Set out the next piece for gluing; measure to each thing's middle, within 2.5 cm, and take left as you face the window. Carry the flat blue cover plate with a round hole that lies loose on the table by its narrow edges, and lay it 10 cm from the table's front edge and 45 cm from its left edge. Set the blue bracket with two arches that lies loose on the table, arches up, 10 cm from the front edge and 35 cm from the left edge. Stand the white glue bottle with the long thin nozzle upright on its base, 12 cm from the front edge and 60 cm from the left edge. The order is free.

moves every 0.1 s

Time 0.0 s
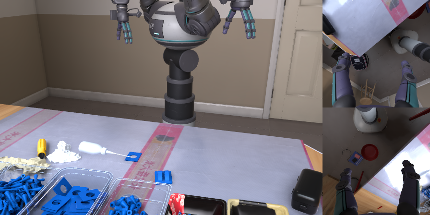C521 R469545519500600500547500412083t500450596i508549597m492549597e471483572 L552530450500600500453500589083t500550596i508451597m492451597e514482491

hold
L497502497499498500500t500496500i500504500m500504500
L491505493498495501500t500493500i500507500m500507500
L482509485497489502500t500490500i500510500m500510500
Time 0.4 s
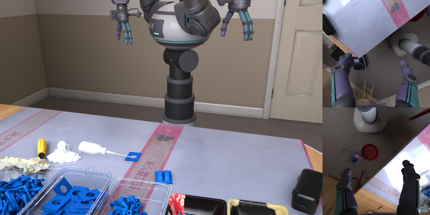C521 R469545519500600500547500412083t500450596i508549597m492549597e471483572 L549532448499600498449501586078t500545596i508456597m492456597e513483491

L473514477495483502500t500490500i500510500m500510500
L467518471493479503500t500492501i500506501m500506501
L464520469492478503500t500503500i500500499m500500499
L464520468492477503500t500502500i500501500m500501500e480525491
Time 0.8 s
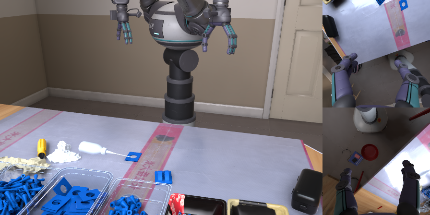C521 R469545519500600500547500412083t500450596i508549597m492549597e471483572 L535539436498599488425506566066t500539597i508462597m492462597e507490488

L463520468492477503500t500500499i500502499m500502499e481527491
L463521468492477504500t500496499e484527492
L463521468492477504500t500492500i500506500m500506500
L463520468492477503500t500479499i500516500m500516500
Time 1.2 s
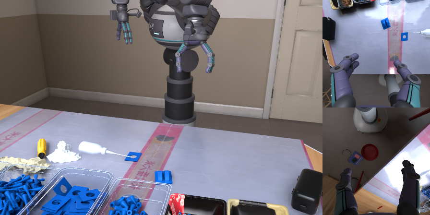C521 R469545519500600500547500412083t500450596i508549597m492549597e471483572 L519548421499597476407508537057t500535596i508467597m492467597e500502484

L463520468492477503500t500499500i500500501m500500501
L464520468492477504500t500505500i500496500m500496500
L465519469492477504500
L471515475494481503500
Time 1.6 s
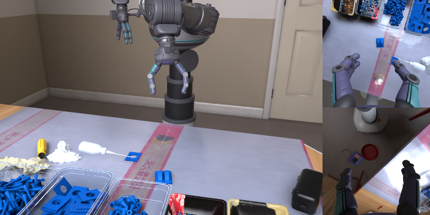C521 R469545519500600500547500412083t500450596i508549597m492549597e471483572 L504557408504594466400506504058t500535597i508466597m492466597e498514479

L479511483496487502500
L489506491497493501500
L496502497
hold
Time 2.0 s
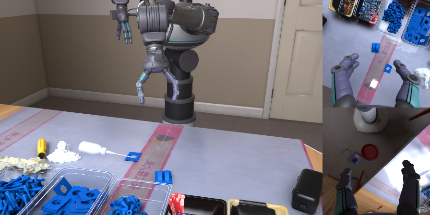C521 R469545519500600500547500412083t500450596i508549597m492549597e471483572 L500559405506593463400505495060t500536597i508465597m492465597e500519476

L500499500
hold
hold
R500502501 L500502500e500504500
R500508501e500508500 L500508500e499511500
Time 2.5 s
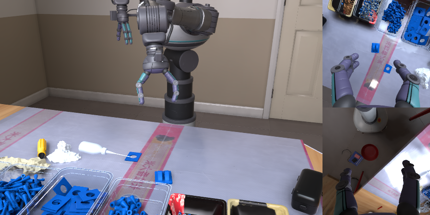C521 R469545520500600500547500412083t500450596i508549597m492549597e471483572 L500560405506593463400505495060t500536597i508465597m492465597e500519476

R500516500e500516500 L500516501e499518500
R500523500e500521499 L500522501e499522500
R500526500e500523499 L500526500e500524500
R500524500e500522499 L500524500e500523499
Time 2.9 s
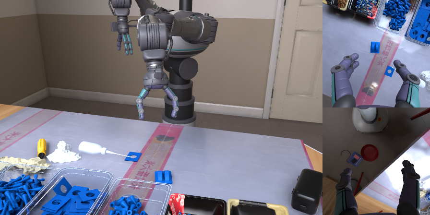C521 R469555519500600500547500412083t500450596i508549597m492549597e471491572 L500570405506593463400505495060t500536597i508465597m492465597e500528476

R500522500e500522500 L501522500e500522500
R500520500e500522500 L500521500e500521500
R501521500e500522500 L500521500e500522500
R501521500e500521500 L500520501e500521500
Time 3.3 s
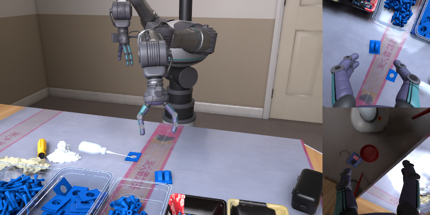C521 R469565519500600500547500412083t500450596i508549597m492549597e471501572 L500579405506593463400505495060t500536597i508465597m492465597e500537476

R500516501e500520502 L500516501e500519500
R500508501e500514502 L500508500e501512500
R500502500
hold
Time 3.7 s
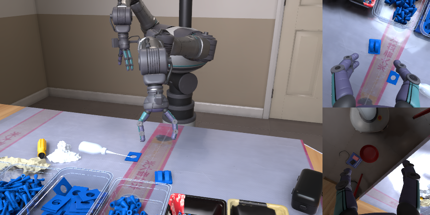C521 R469568519500600500547500412083t500450596i508549597m492549597e471507572 L500582405506593463400505495060t500536597i508465597m492465597e500543476

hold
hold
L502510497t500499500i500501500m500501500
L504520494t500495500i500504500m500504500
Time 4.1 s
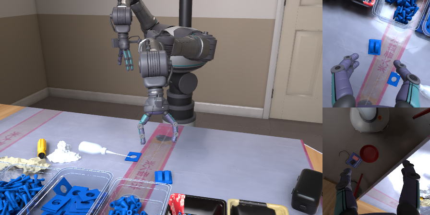C521 R469568519500600500547500412083t500450596i508549597m492549597e471506572 L500585404506593463400505495059t500536597i508466597m492466597e500543475

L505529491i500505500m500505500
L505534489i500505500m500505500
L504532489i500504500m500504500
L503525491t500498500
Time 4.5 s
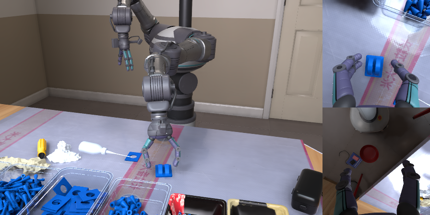C521 R469568519500600500547500412083t500450596i508549597m492549597e471506572 L502598399506593464400505495049t500531597i508471597m492471597e505551471

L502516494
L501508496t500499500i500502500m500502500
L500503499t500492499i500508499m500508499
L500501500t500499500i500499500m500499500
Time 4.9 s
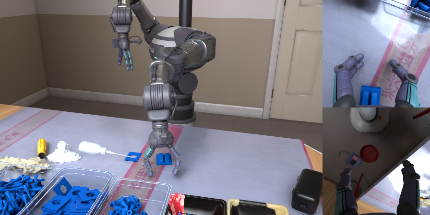C521 R469568519500600500547500412083t500450596i508549597m492549597e471506572 L502602398506593463400505495041t500527596i508475596m492475596e509555468

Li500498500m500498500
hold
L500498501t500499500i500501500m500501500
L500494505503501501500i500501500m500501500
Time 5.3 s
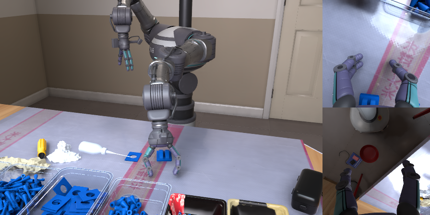C521 R469568519500600500547500412083t500450596i508549597m492549597e471506572 L502601398506593464400505496044t500528596i508473597m492473597e509555468

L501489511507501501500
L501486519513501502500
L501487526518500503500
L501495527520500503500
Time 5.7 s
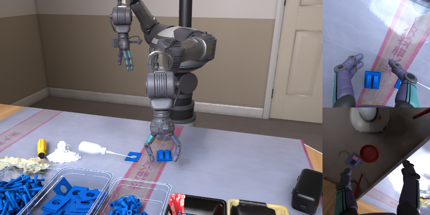C521 R469568519500600500547500412083t500450596i508549597m492549597e471506572 L502596407502599484400502497043t500527596i508473597m492473597e507549469

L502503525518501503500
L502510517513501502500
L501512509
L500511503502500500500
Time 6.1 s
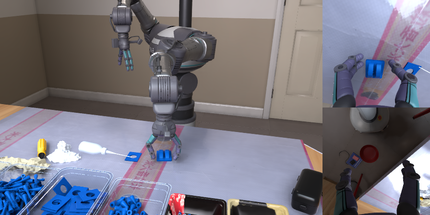C521 R469568519500600500547500412083t500450596i508549597m492549597e471506572 L503600414500600499400500498043t500527596i508473597m492473597e508549469

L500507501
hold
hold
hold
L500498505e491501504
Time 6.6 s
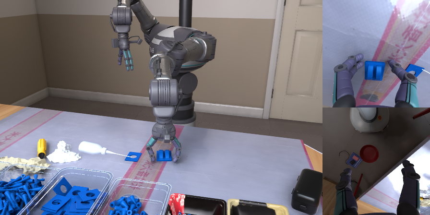C521 R469568519500600500547500412083t500450596i508549597m492549597e471506572 L503602414500600500400500498043t500527596i508473597m492473597e508551469

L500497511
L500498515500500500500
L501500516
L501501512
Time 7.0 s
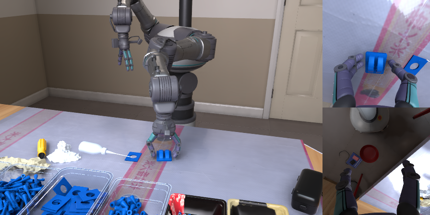C521 R469568519500600500547500412083t500450596i508549597m492549597e471506572 L503601419500600500400500498043t500527596i508473597m492473597e501549474

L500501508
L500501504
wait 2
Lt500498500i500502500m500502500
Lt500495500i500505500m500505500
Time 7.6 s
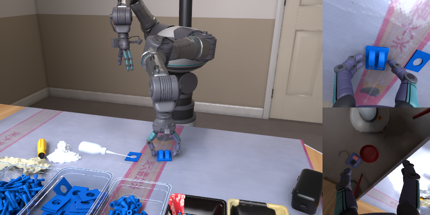C521 R469568519500600500547500412083t500450596i508549597m492549597e471506572 L503602421500600500400500498042t500527596i508473597m492473597e499548476

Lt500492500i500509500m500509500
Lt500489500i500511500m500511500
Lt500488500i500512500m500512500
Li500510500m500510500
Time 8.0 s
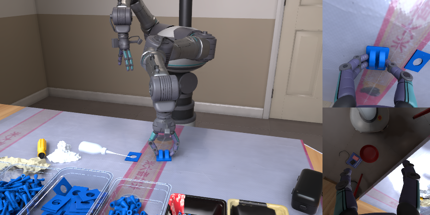C521 R469568519500600500547500412083t500450596i508549597m492549597e471506572 L503602421500600500400500498026t500519597i508482597m492482597e499548476

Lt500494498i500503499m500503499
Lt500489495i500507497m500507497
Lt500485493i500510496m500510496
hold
